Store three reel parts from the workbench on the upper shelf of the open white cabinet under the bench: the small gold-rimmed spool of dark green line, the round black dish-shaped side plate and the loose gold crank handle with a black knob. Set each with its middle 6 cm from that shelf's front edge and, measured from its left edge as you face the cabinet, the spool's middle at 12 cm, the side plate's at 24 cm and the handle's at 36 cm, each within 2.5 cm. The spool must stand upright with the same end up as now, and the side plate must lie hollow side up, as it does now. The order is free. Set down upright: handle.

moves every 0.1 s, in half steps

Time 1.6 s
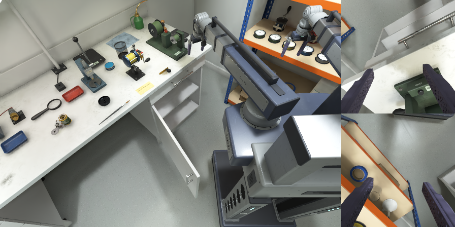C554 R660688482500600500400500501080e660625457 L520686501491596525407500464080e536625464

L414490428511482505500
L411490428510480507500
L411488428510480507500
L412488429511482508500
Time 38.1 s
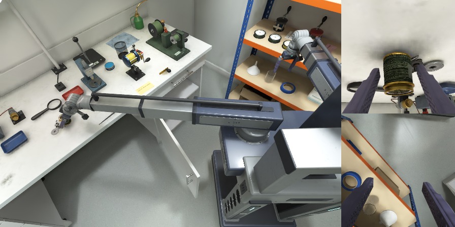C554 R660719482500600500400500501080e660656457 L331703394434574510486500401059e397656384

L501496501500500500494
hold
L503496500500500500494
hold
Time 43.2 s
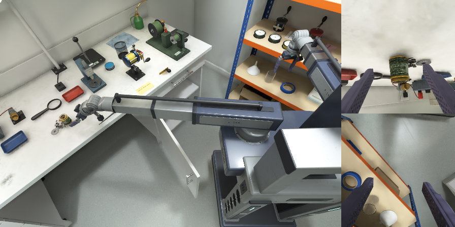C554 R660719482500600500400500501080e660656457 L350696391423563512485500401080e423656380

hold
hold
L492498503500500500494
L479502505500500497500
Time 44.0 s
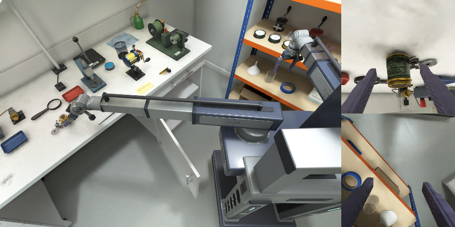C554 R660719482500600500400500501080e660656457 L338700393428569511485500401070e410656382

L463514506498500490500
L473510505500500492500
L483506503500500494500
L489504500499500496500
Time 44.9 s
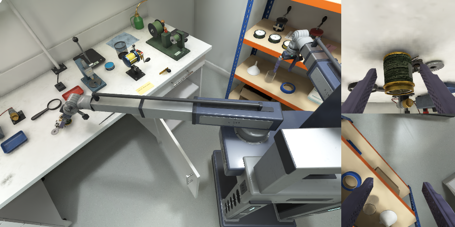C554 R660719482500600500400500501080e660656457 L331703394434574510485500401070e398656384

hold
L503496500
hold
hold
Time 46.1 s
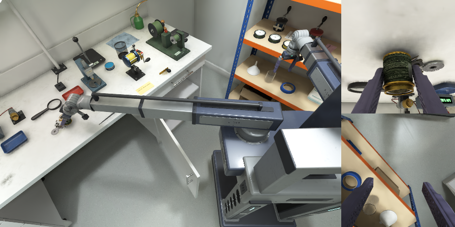C554 R660719482500600500400500501080e660656457 L331703394434574510485500401045e397656384

hold
L503496500
L503496500500500500494
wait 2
L503494500500500503500
L504492499
L506488500500500506500
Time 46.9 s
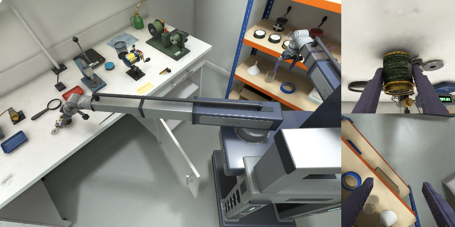C554 R660719482500600500400500501080e660656457 L332703394433574510485500401044e398656384

L506484500500500508500
L507480498502500510500
L510478498502500513500
L513468498502500518500
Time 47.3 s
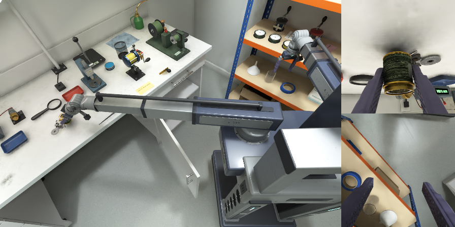C554 R660719482500600500400500501080e660656457 L333699393428568511485500401044e402656383

L521460501502500521500
L551464505503500520500
L582472510502500513500
L602482518502500507500
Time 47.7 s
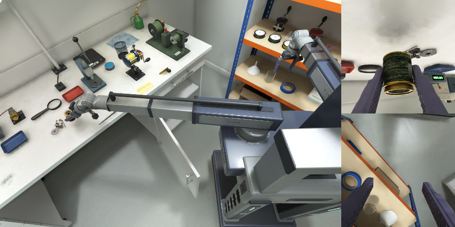C554 R660719482500600500400500501080e660656457 L345694394420559512485500401044e417656383

L607492528500498503500
L605496532
L607498536
L605498538
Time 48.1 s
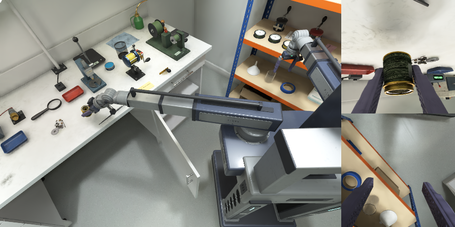C554 R660719482500600500400500501080e660656457 L367693401420559511486500401044e439656387

L604498542500498500500
L604498542
L603498543
L601498542
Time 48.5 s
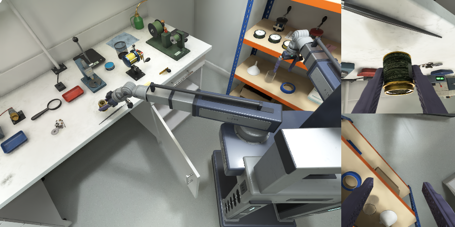C554 R660719482500600500400500501080e660656457 L388693409420559510487500401044e460656394

L601498542
L603498543500498500500
L603498546
L601498545
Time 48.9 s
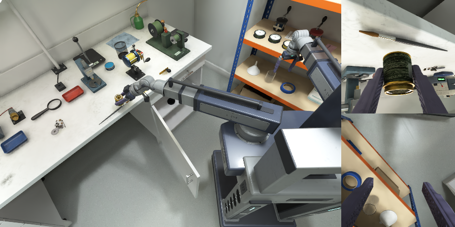C554 R660719482500600500400500501080e660656457 L410693418420559509488500401044e480656400

L603500546501500499500
L601502545
L600502546500498497500
L600506546499498496500
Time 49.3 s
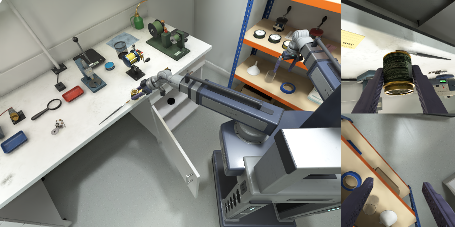C554 R660719482500600500400500501080e660656457 L431694427420560508489500401044e499656406

L601510548498500493500
L601518545500500489500
L601524545500498483500
L600530546500498480500
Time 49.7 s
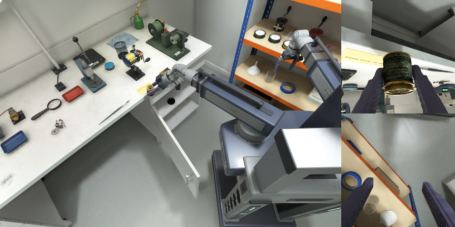C554 R660719482500600500400500501080e660656457 L452698436426566507490500400044e515656413

L597534546500500477500
L591534541498500476500
L578528534498500479500
L558520523498500484500
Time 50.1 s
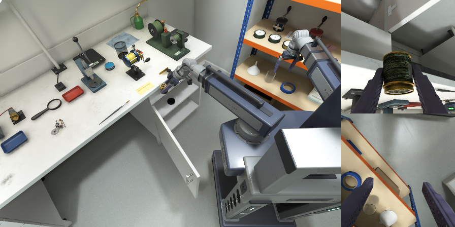C554 R660719482500600500400500501080e660656457 L470704443436577506491500400044e525656419

L538512515500500489500
L519504507
hold
hold
hold
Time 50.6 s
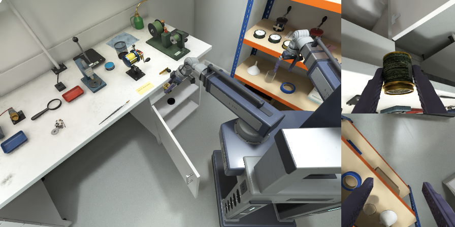C554 R660719482500600500400500501080e660656457 L473706444439579506491500400044e527656421

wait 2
R500504500 L501502499
R500508500 L501508499
R500516500e500518500 L501514501e501518501
R500522500e500524500 L501520501e501524501
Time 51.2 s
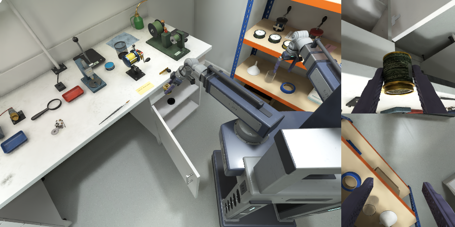C554 R660721482500600500400500501080e660658457 L473707444439579506491500400044e527658421

R500530500e500532500 L500528500e500532500
R501536499e500538500 L501534499e500538500
R501542499e500542500 L500540500e500542500
R501548501e500544500 L500546500e499544501
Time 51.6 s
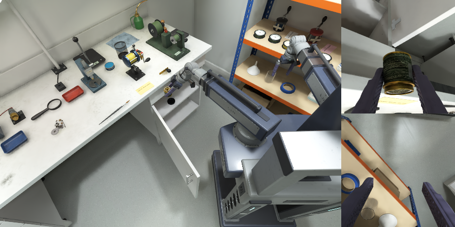C554 R660728481500600500400500501080e660665456 L473715444439579506491500400044e527665421

R501554501e500546500 L500552500e496546501
R500558500e500546500 L501556499e496546501
R501558499e500546500 L501554499e497546500
R500558500e500546500 L500552500e499546501
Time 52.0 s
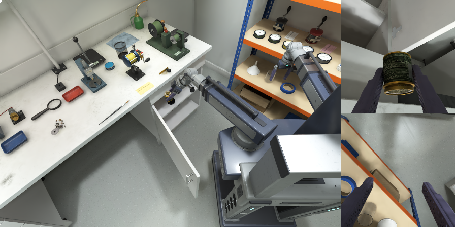C554 R660738482500600500400500501080e660675457 L473725444440580506491500400044e526675421

R500558500e500546500 L501550501e499546501
R500558500e500546500 L501550501e500546500
R501560499e500546500 L501552499e500546500
R501558499e500546500 L501552499e500546500
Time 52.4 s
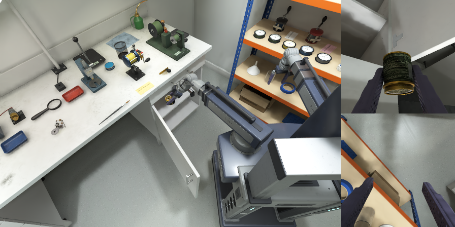C554 R660748482500600500400500501080e660685457 L473735444440580506491500400044e526685421

R500558500e500546500 L500552500e500546500
R501558501e500546500 L500550500e499546501
R501560501e500546500 L500552500e500546500
R500560500e500546500 L501552499e500546500
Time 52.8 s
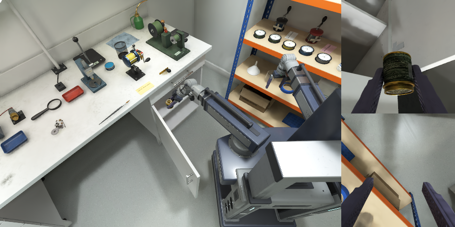C554 R660758482500600500400500501080e660695457 L473746444440580506491500400044e526695421

R500556500e500546500 L503548500e501546501
R500558500e500546500 L501550501e501546501
R501558499e500546500 L500550500e499546501
R501558499e500546500 L500552500e497546500
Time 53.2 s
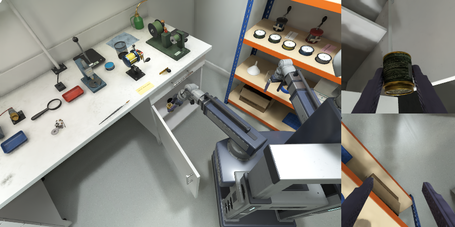C554 R660768482500600500400500501080e660705457 L473755444440580506491500400044e526705421

R500560500e500546500 L501552499e499546501
R500556500e500546500 L500550500e500546500
R500556500e500546500 L500550500e500546500
R500558500e500546500 L500550500e500546500
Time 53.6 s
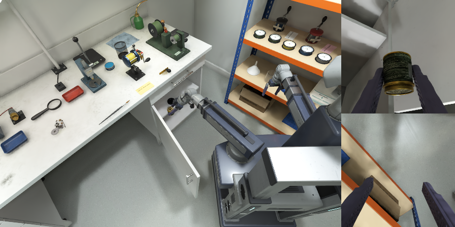C554 R660778482500600500400500501080e660715457 L473765444440580506491500400044e526715421

R500556500e500546500 L501550499e500546500
R500560500e500546500 L501552499e499546501
R500558500e500546500 L501552501e499546501
R501558501e500546500 L501550501e499546501
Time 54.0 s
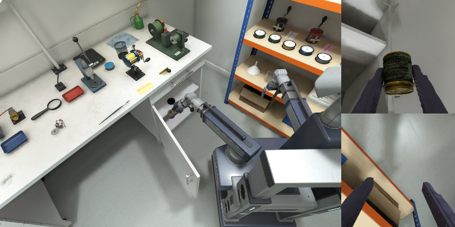C554 R660788482500600500400500501080e660725457 L473775444440580506491500400044e526725421

R503558500e500546500 L500550500e500546500
R501558499e500546500 L501552499e500546500
R500558500e500546500 L500550500e500546500
R500558500e500546500 L500550500e499546501
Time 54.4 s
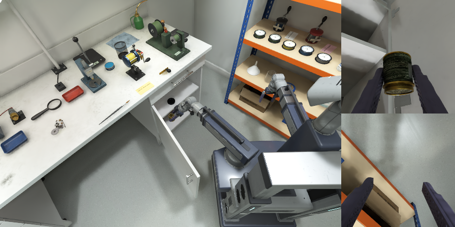C554 R660798482500600500400500501080e660735457 L473785444440580506491500400044e526735421

R500558500e500546500 L500550500e499546501
R500558500e500546500 L501552499e500546500
R500556500e500546500 L501550499e500546500
R500554500e500546500 L500548500e501546501
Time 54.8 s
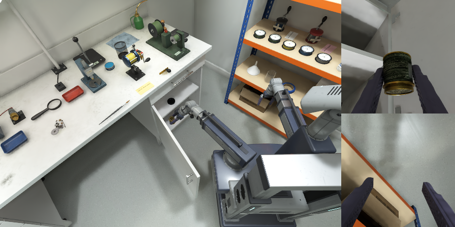C554 R660808482500600500400500501080e660745457 L473795444440580506491500400044e526745421

R500550500e500546500 L501544501e503546500
R500544500e500546500 L501538501e506546500
R501534499e500536500 L500528500e504536499
R501522499e500524500 L500520500e501524499
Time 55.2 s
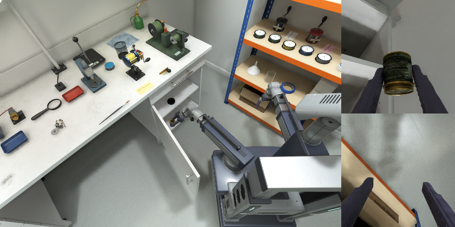C554 R660817482500600500400500501080e660754457 L473804444439579506491500400044e527754421

R500512500e500514500 L501512499e500514500
R500506500e500508500 Le500508500
Re500502500
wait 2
R501502501 L500500500
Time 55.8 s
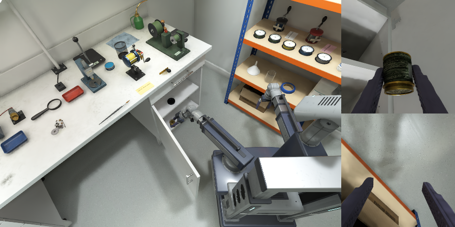C554 R660819482500600500400500501080e660756456 L474806444439579506491500400044e527756421

R500512500e500514500 L500510500e501514501
R500528500e500530500 L500526500e501530501
R500544500e500540500 L501542501e499540501
R500552500e500546500 L501550501e497546503
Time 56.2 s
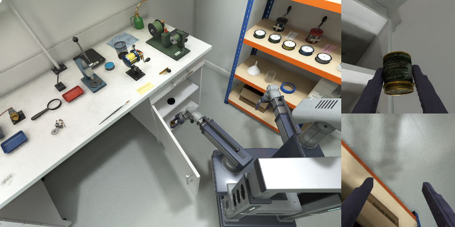C554 R660824482500600500400500501080e660761457 L473811444439579506491500400044e527761421

R500552500e500548500 L500550500e499548501
R500544500e500546500 L500540500e501546499
R500528500e500530500 L500524500e503530500
hold
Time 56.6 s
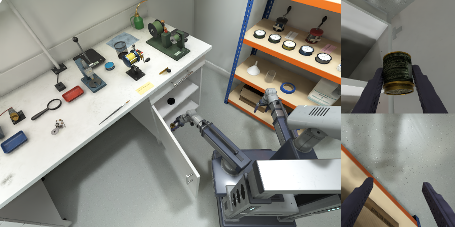C554 R660833482500600500400500501080e660770457 L473819444439579506491500400044e527770421

hold
hold
hold
L497496503500504500500
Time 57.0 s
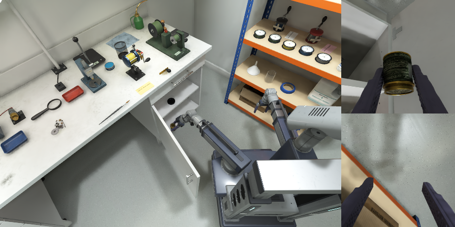C554 R660833482500600500400500501080e660770457 L473819444439579506490500400044e527770421

L493494510500508503500
L488492519500516506500
L484488529502522507500
L479486536503530508500
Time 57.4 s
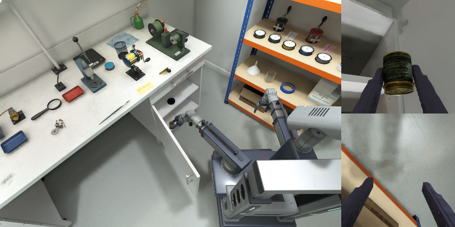C554 R660833482500600500400500501080e660770457 L471818449437576514478500403044e526770420

L480484541503534508500
L484482546503534511500
L488482547504534510500
L490482548504536510500
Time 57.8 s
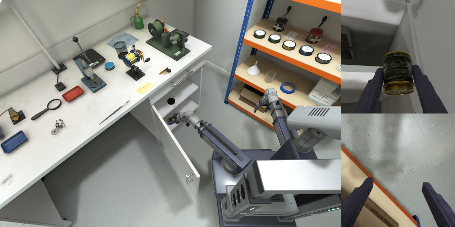C554 R660833482500600500400500501080e660770457 L467815459438572532454500411044e523770420

L491482550506536508500
L490482557506536508500
L486482564506536508500
L470486577504532507500
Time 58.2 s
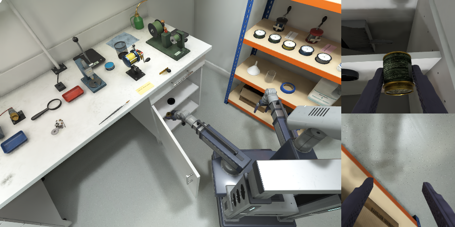C554 R660833482500600500400500501080e660770457 L465812471445567550433500426044e517770421

L455490584504526504500
L441496584501514501500
L435500576500506500500
L443506562497502497500
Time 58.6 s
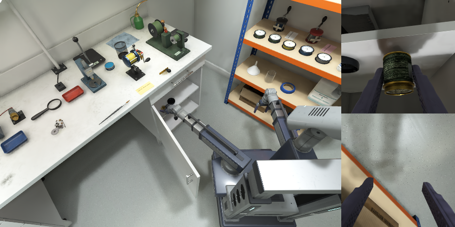C554 R660833482500600500400500501080e660770457 L453812488449566555426500432044e503770434

L455512543494500494500
L476516524493498493500
L492516509491500492500
L500512500493500493500
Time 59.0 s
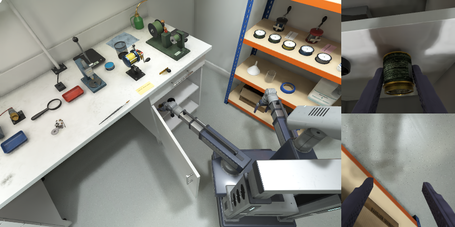C554 R660833482500600500400500501080e660770457 L448815493453572551426500432044e495770442

L500508500494500494500
L500506500
L500502500497500497500
hold
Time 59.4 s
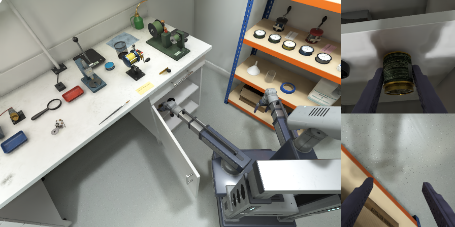C554 R660832482500600500400500501080e660770457 L448816493455574549426500432044e494770444

hold
L500498500500500500500
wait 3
L500498500500500500520
L501500499
hold
hold
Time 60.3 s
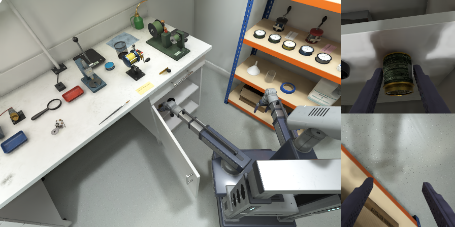C554 R660833482500600500400500501080e660770457 L448817493455574550426500432053e494770444

hold
hold
L501496499
L503496497
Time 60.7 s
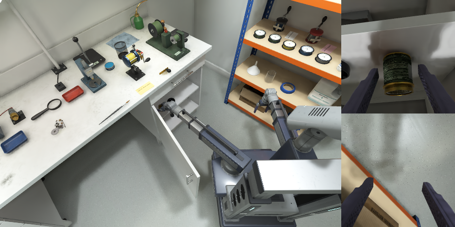C554 R660833482500600500400500501080e660770457 L448816493455574550426500432064e494770444

L507494493501500501500
L510492490503500503500
L514488486504500504500
L518486484506500506515
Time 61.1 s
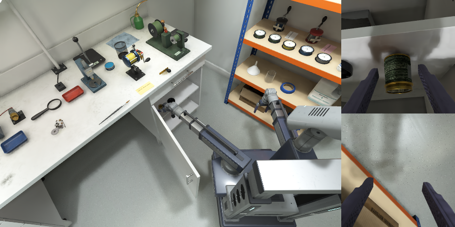C554 R660833482500600500400500501080e660770457 L451815490453572551426500432064e496770441

L528482474507500507500
L536480463507500507500
L550482448507500507500
L561486437506500506500
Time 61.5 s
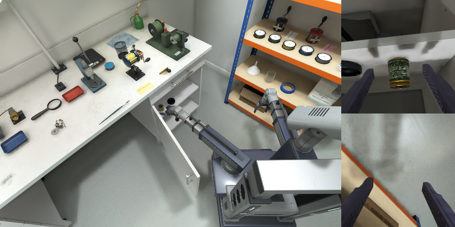C554 R660833482500600500400500501080e660770457 L459812482450567555426500432079e506770431

L572498431500500500500
L578512431493500493500
L575530439484502485500
L570542448477504481500
